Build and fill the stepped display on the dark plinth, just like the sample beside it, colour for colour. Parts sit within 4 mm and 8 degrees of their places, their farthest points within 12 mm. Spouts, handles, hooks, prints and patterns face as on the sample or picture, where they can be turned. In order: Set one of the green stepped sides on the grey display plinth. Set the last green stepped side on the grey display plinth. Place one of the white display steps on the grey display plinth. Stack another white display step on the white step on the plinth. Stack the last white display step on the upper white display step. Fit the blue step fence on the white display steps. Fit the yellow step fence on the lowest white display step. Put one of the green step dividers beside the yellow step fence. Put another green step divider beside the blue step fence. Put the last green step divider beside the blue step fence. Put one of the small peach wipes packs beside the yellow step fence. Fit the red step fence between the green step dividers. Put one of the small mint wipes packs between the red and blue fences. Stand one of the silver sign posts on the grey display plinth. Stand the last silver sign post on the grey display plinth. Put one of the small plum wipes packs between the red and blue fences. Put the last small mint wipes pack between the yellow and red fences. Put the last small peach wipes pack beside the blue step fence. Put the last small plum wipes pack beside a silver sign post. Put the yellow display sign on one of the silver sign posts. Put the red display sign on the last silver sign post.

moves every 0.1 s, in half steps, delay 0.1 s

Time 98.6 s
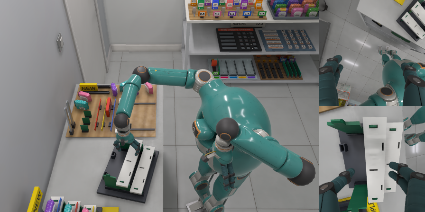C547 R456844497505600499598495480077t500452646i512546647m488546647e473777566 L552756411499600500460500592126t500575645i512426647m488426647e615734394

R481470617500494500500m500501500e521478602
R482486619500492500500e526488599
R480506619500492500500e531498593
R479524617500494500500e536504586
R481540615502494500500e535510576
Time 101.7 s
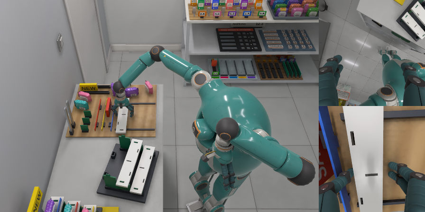C547 R441881591504600500600496499073t500454646i512544646m488544647e495783620 L552756411499600500460500592126t500575645i512426647m488426647e615734394

Ri500495500m500495500
Ri500495500m500495500
Ri500495500m500495500
Ri500495500m500495500
Ri500495500m500495500
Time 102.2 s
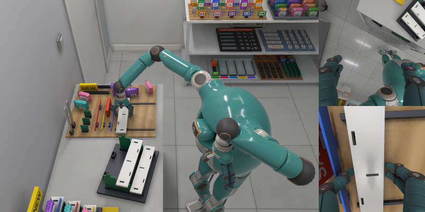C547 R441881591504600500600496499068t500452646i512537646m488537647e495783620 L552756411499600500460500592126t500575645i512426647m488426647e615734394

Ri500495500m500495500
Ri500495500m500495500
Ri500495500m500495500
Ri500495500m500495500
Ri500495500m500495500
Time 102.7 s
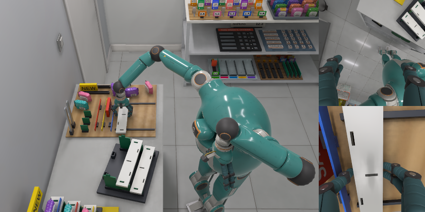C547 R441881591504600500600496499061t500452646i512530647m488530647e495783620 L552756411499600500460500592126t500575645i512426647m488426647e615734394

Ri500495500m500495500
Ri500495500m500494500
Rt500514499i500493498m500492498
Rt500528496i500485495m500484495
Rt500538492i500478492m500477491
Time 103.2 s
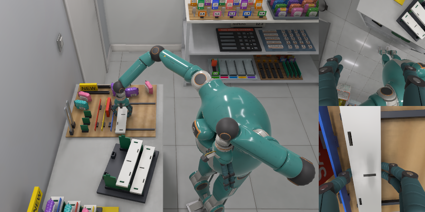C547 R441881591504600500600496499057t500452645i512526647m488526647e495783620 L552756411499600500460500592126t500575645i512426647m488426647e615734394

R500490500i500477491
R500478498t500536492i500474491m500474490
R499458496500502500500
R501442494500508500500
R501436479498520500500
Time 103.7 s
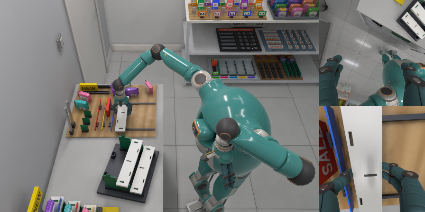C547 R440875590504600500600496498055t500454645i512526646m488526647e496781621 L552756411499600500460500592126t500575645i512426647m488426647e615734394

R502436463498536500500
R500440445500554500500
R500446428500568500500
R500450418500576498500e480484474
R500448418500580498500
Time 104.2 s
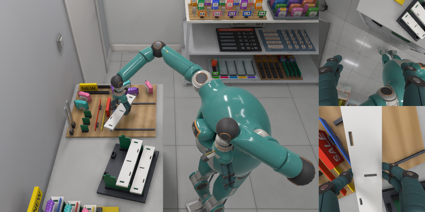C547 R441858576503600498588497453055t500454645i512526646m488526647e496776620 L552756411499600500460500592126t500575645i512426647m488426647e615734394

R502448418500580500500
R502452420500580500500
R500450418500580500500
R500450418500580500500
R502456418500580498500e473482453
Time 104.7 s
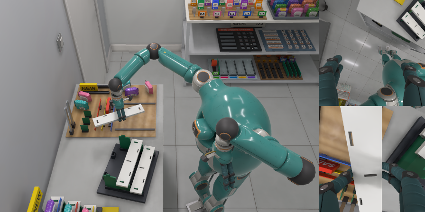C547 R441844553501600497531497405055t500454645i512526646m488526647e489772611 L552756411499600500460500592126t500575645i512426647m488426647e615734394

R502466418500580498500
R500478418500580500500
R498486418500580500500
R500492418500580500500
R502496418498580500500e477492435
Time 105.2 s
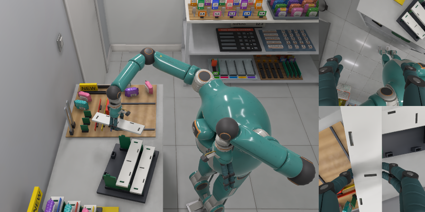C547 R440838531499600498457498410055t500454645i512526646m488526647e481770596 L552756411499600500460500592126t500575645i512426647m488426647e615734394

R502500418498580500500e479492433
R501498420500580500500e482496428
R501500420500580500500e483498424
R500498418500580500500e489496423
R502504420500578500500e490502420
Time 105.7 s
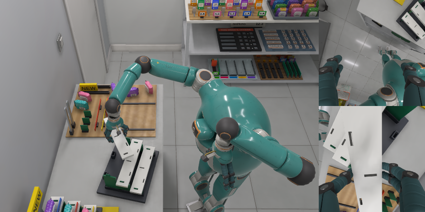C547 R441837508498600499407497464055t500454645i512526646m488526647e476768577 L552756411499600500460500592126t500575645i512426647m488426647e615734394

R501502424498574500500e496502425
R501510438498562500500
R500518455500546500500
R499520476500526500500
R500516490500510500500
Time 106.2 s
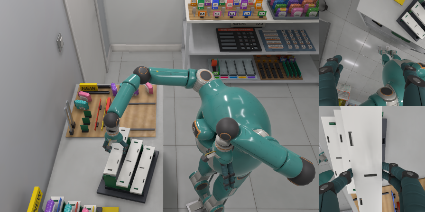C547 R441841491498600500402498520055t500454645i512526646m488526647e475770558 L552756411499600500460500592126t500575645i512426647m488426647e615734394

R500508498
hold
hold
R496500501
R490502502500500502500
R490506502
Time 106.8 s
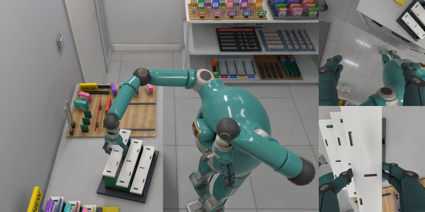C547 R440842491498600500403498523055t500454645i512526646m488526647e475771556 L552756411499600500460500592126t500575645i512426647m488426647e615734394

R493508504
R495510503
R498510500
R500510498
R500510500
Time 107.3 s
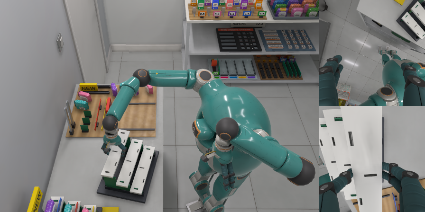C547 R438845491497600501403497523055t500454645i512526646m488526647e474773556 L552756411499600500460500592126t500575645i512426647m488426647e615734394

R500514500
R500516500
R500518500
R500518500
R500514500
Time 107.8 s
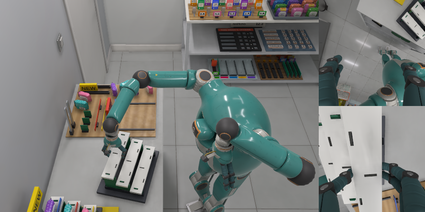C547 R438849491497600501403497523055t500454645i512526646m488526647e474775556 L552756411499600500460500592126t500575645i512426647m488426647e615734394

R500512500
hold
hold
R500506502
R500504502
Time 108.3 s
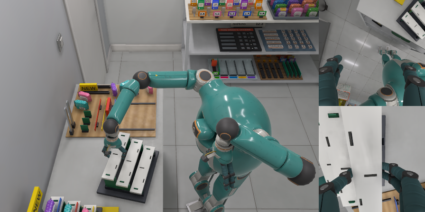C547 R438850491497600500403497522055t500454645i512526646m488526646e474776555 L552756411499600500460500592126t500575645i512426647m488426647e615734394

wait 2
Rt500519498i500487496m500486496
Rt500499500i500499500m500499500
Rt500499500i500501500m500501500
Rt500498500i500502500m500502500
Rt500497500i500504500m500504500
Rt500493500i500512500m500512500
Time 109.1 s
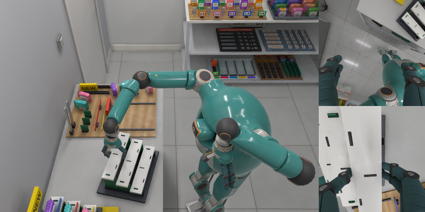C547 R438850491497600500403497523059t500451645i512528646m488528647e474776556 L552756411499600500460500592126t500575645i512426647m488426647e615734394

R500500500t500487500i500522500m500523500
Rt500492500m500519500
Rt500499500
Rt500505500
R500496500t500506501
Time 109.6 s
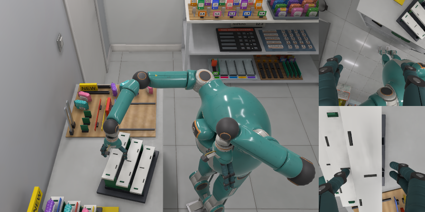C547 R438851491497600501403497523091t500441645i512549647m488549647e474776556 L552756411499600500460500592126t500575645i512426647m488426647e615734394

R500486500t500505500
R500472502
R499458506t500502500e504470507
R497452523500498502500t500508500i500491500m500492500
R492456547t500512500i500488500m500489500
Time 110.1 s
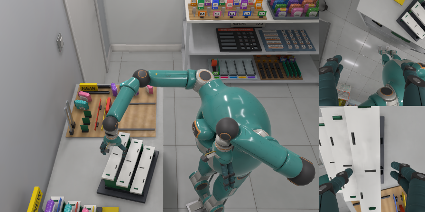C547 R438845492497600500403497523085t500448645i512550647m488550647e474773557 L552756411499600500460500592126t500575645i512426647m488426647e615734394

R486468575501496504500i500488500m500488500
R483480598501492506500t500507500i500488500m500488500
R482490613501492506500t500504500i500488500m500488500
R481496617501492506500t500510500i500488500m500488500e519488596
R479502617501492504500t500512500i500488500m500488500e526490590
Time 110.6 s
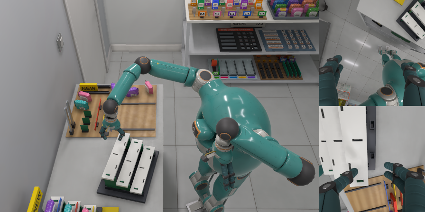C547 R435837514492600501402492517056t500461645i512533647m488534647e476767577 L552756411499600500460500592126t500575645i512426647m488426647e615734394

R481506615501492504500t500512500i500488500m500487500
R482522611501492506500t500512500i500489500m500489500
R482542604503492505500t500512500i500495500m500494500
R481554599501494506500t500503499i500497499m500497499
R482568594501494504500t500511496i500489497m500489497
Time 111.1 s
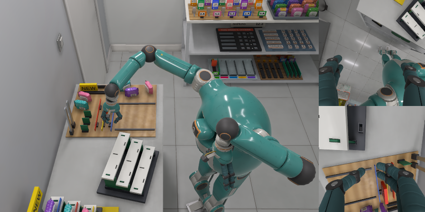C547 R430841545487599501401487510022t500478646i512517647m488517647e484768600 L552756411499600500460500592126t500575645i512426647m488426647e615734394

R485576589501494504500t500503499i500498499m500497499e519520541
R485578587501494506500t500512496i500493497m500492497
R486574583501494506500t500498502i500504501m500504501
R486568575501494504500t500501500i500499500m500499500
R490554558t500495503i500504502m500505502
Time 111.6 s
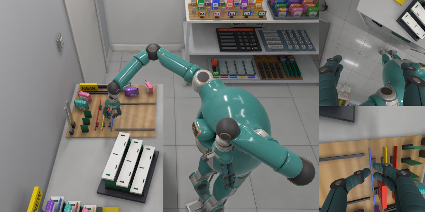C547 R425861569483598501402483504006t500488643i512511644m488510645e489774612 L552756411499600500460500592126t500575645i512426647m488426647e615734394

R494536536498498502500
R496518517
R497506507500500502500i500502501
R500502500
hold
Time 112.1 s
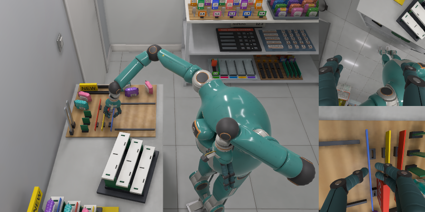C547 R424870579481598500402481501014t500484645i512515646m488515646e491778614 L552756411499600500460500592126t500575645i512426647m488426647e615734394

hold
R500506500
R502514502
R502524502
R502532502
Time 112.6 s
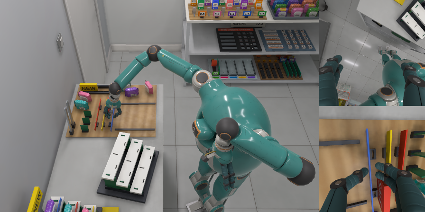C547 R424872579481598500402481501015t500484645i512516647m488515646e490778614 L552756411499600500460500592126t500575645i512426647m488426647e615734394

R500528500
R500518500t500504500i500496500m500496500
R500508500t500505500i500495500m500495500
Rt500505500i500495500m500495500
Rt500505500i500494500m500495500
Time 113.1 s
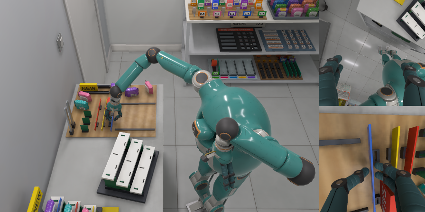C547 R424878579481598500402481502010t500486646i512513647m488513647e489781613 L552756411499600500460500592126t500575645i512426647m488426647e615734394

Rt500505500i500494500m500495500
Rt500505500i500494500m500495500
Rt500506497i500495498m500496498
Rt500517491i500487493m500487494
Rt500527483i500479488m500480489
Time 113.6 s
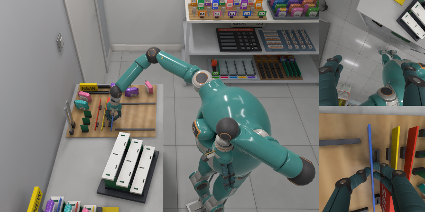C547 R424878579481598500402481502001t500490646i512508648m488508647e489781613 L552756411499600500460500592126t500575645i512426647m488426647e615734394

Rt500529481i500477487m500477487
R500498500t500529481i500477487m500477487
R500490500t500528482
R500480498
R500462492e504478501
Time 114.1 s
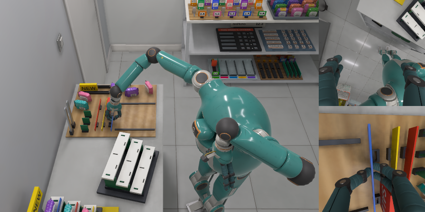C547 R424877579481598500402481501000t500492645i512507646m488507646e489781613 L552756411499600500460500592126t500575645i512426647m488426647e615734394

R504446483e504470501
R510436461500502498500
R515434439499504496500
R515428421500506498500
R519432410502506498500
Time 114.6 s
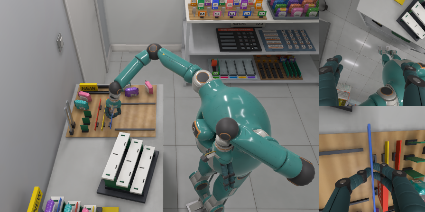C547 R426862570481598500402481503000t500492645i512507646m488507646e490774613 L552756411499600500460500592126t500575645i512426647m488426647e615735394

R519432403502506498500
R519432403500506498500e477474452
R521434403499506496500e478472448
R521438401499506496500e476476440
R522450399502506498500e473482432
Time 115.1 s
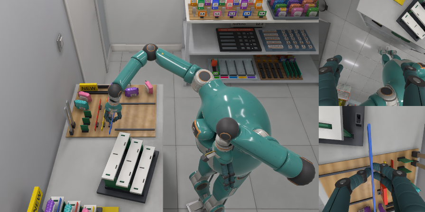C547 R431843544483599501402483509000t500492645i512507646m488507646e485767602 L552755411499600500460500592126t500575645i512426647m488426647e615734394

R522460395500506498500e473484426
R523476390499506496500e473492416
R524484386499508496500e478496409
R525492384500508498500e482500402
R523498384500506498500e487504398
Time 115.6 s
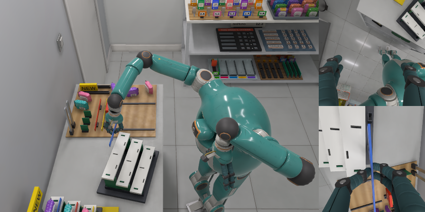C547 R437834515486599502402486515000t500492645i512507646m488507646e478764580 L552755411499600500460500592126t500575645i512426647m488426647e615734394

R522500387500506498500e493506397
R521504393500508498500e499510402
R519510412498506498500e502512420
R515516437
R507516466498502500500
